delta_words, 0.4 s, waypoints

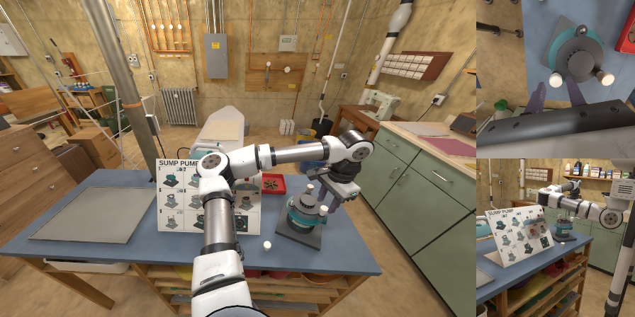R 295 430 348, 1 100 0, -27 1 96, 40. Base. Camera 628, 0 57 82, 100 0 0

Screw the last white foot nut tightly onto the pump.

R left 47 up 4 near 12 ccw 42
